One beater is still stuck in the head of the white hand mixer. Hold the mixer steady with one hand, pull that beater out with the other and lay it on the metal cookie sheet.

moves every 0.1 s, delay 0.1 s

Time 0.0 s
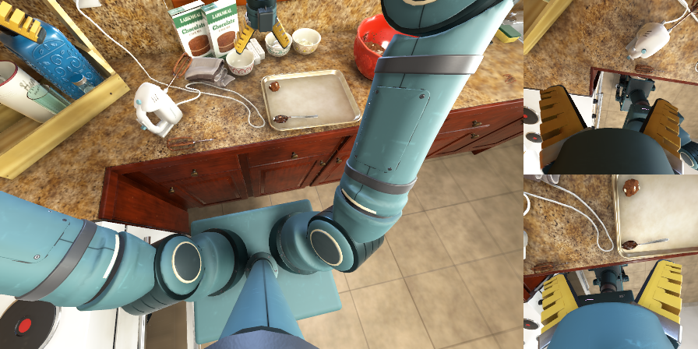C568 R497583379500600500599500517087e540522308 L375557343500600500598500518087e409520266

hold
R497501501500501501500 L501502501500501500500
R492501502501502503495 L504504503501502500500
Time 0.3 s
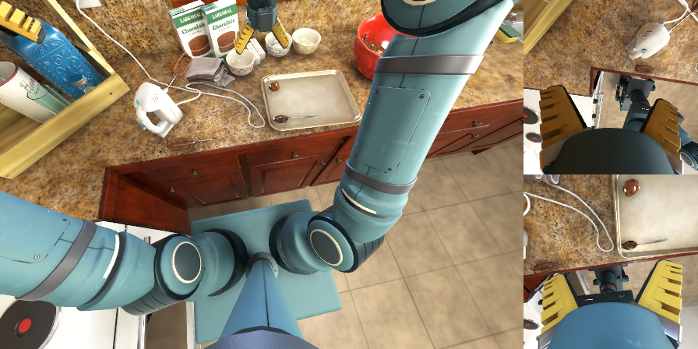C568 R497583380499600500599501517087e540522308 L375557343500600500599500517087e409520266

R483503503501504507500 L508509507502505500500
R473504505502506511491 L512515510504508499500
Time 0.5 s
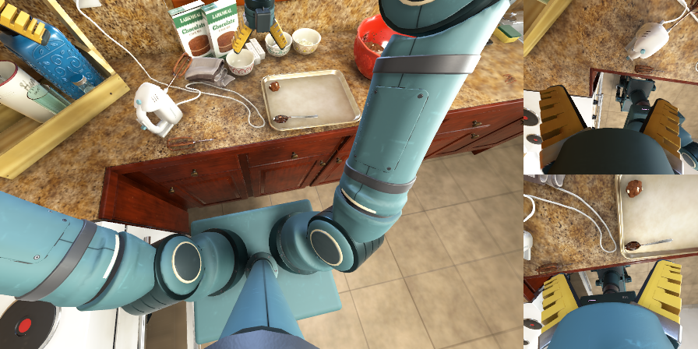C568 R493584380495600501599505514082e540523308 L377559344500600502599500514087e409520266

R464506507503508512500 L516521514505510499500
R458507508503508513495 L518524516505511500500
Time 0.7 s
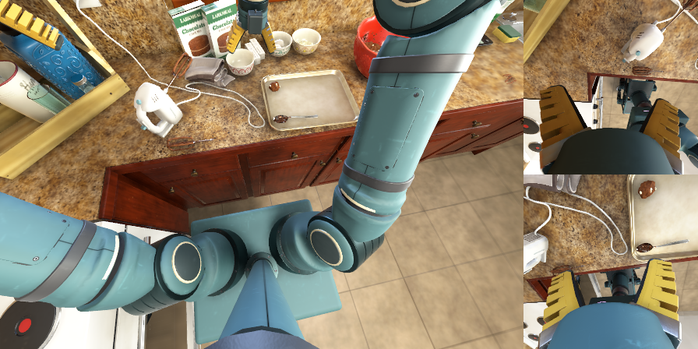C568 R486585382486599504599514508078e538524310 L380564347501600505600499506087e409519266

R455508509502508514500 L519526517504510500500
R454509510502508514495 L520526517504510499500
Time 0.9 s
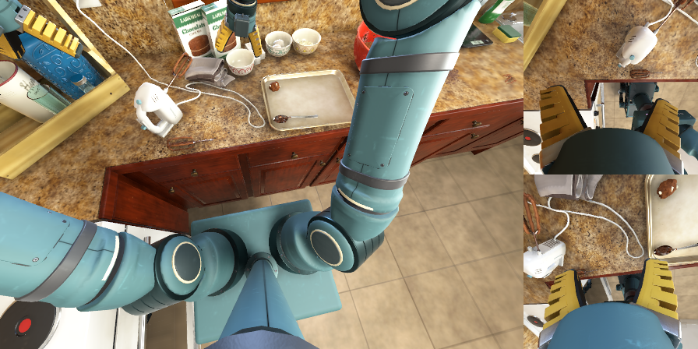C568 R476587384476597507597524503074e535525312 L385569351501600508600499498087e410519267

R455509510503508513500 L520526517505510499500
R453509509503509514494 L519528517505511499500
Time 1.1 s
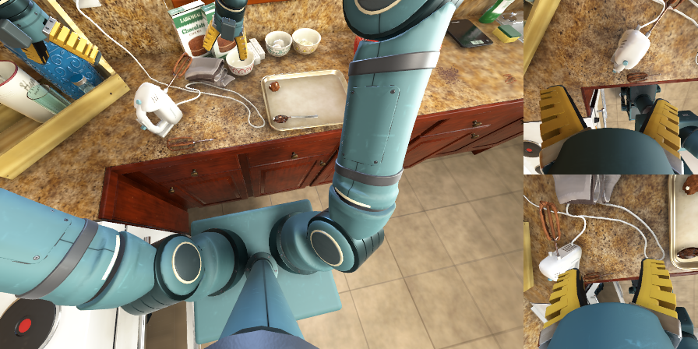C568 R466589386467594510594533497070e531528315 L389575354503599512600498490087e410520268

R455510509503508514500 L518527516505510499500
R455512511503508514500 L518528516505510499500
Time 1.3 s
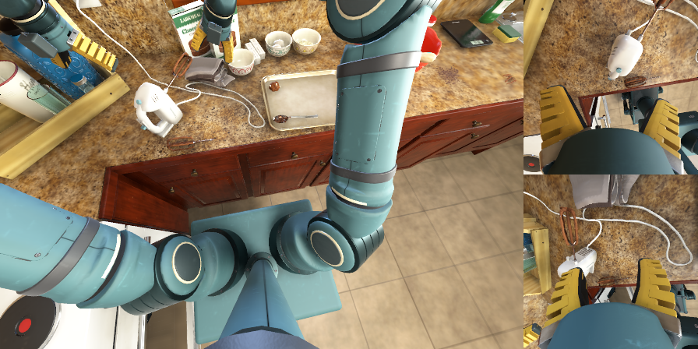C568 R456591388459590514590543492065e528530317 L393581358505599515598498482087e410521270

R456514511503508514500 L517529515504510500500
R457517511503509514500 L515530515504510500500
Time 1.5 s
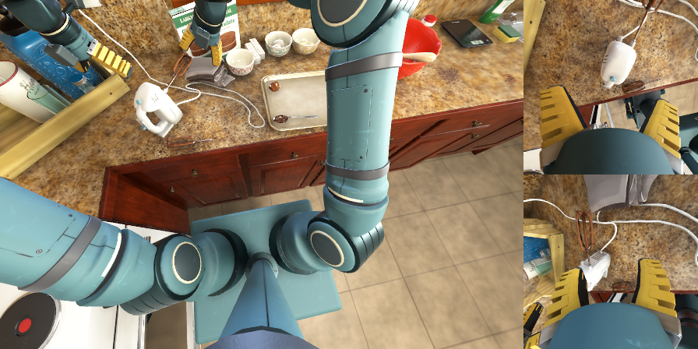C568 R446594391451585519585552488065e524533320 L397588361506598517597499475087e409522272

R464518511503509513500 L511527512505510499500
R473518509503508514497 L507524509505511499500
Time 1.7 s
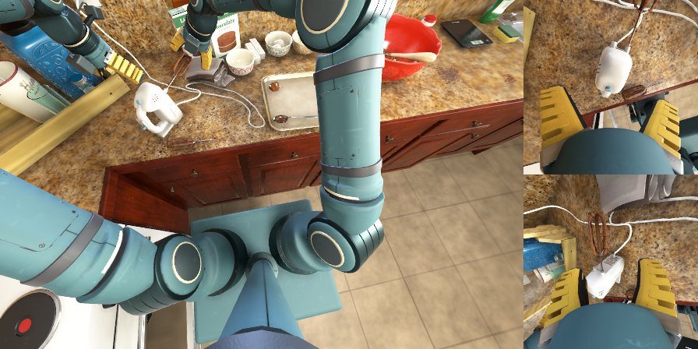C568 R438598394444580524578560483065e521536322 L400594364508598520594499467087e408523274

R483515507503507512500 L504518505504509499500
R491510505502505508500 L502511503503505499500
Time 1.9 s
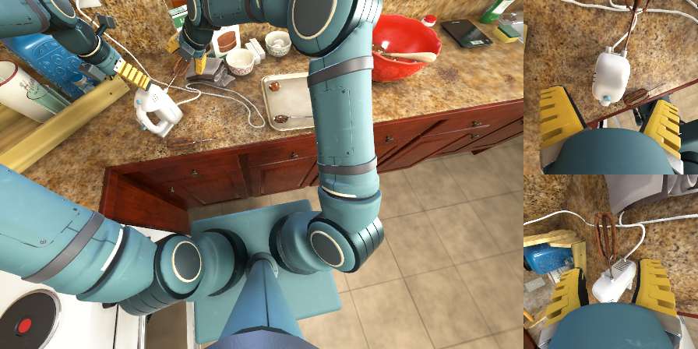C568 R434601395439574529571567481065e520538324 L401598365510597522592499460087e407524275

R495505502501502504500 L501505501502503500500
hold
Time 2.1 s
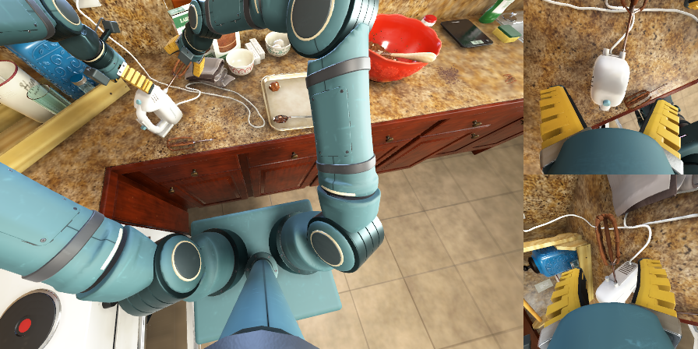C568 R433603396437571531569570480063e520539325 L401600366511597524591500458087e407525276

L500500500
hold
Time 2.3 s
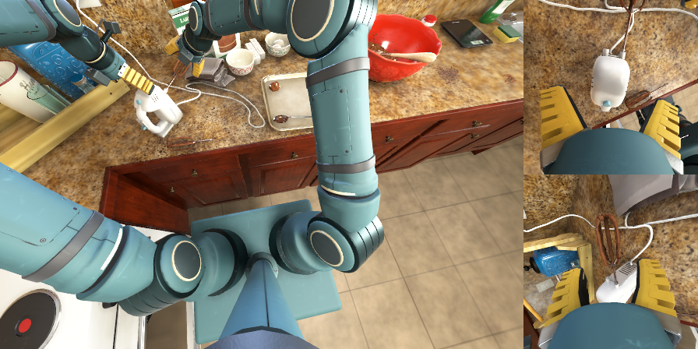C568 R433603396437571531569570480063e520539325 L401600366511597524591500458087e407525276

hold
R500501500
hold
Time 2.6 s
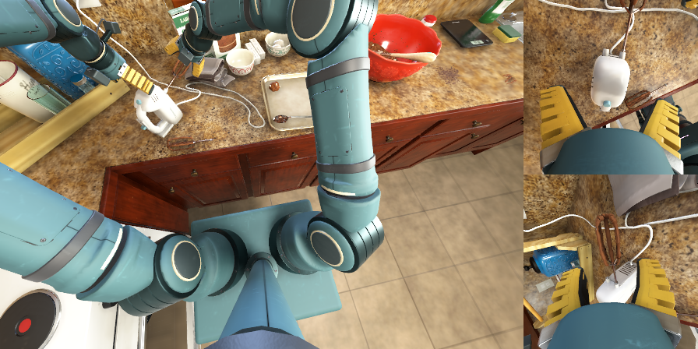C568 R433603396437571531569570480063e520539325 L401600366511597524591500458087e407525276

hold
L500501500
R497502501 L500507500
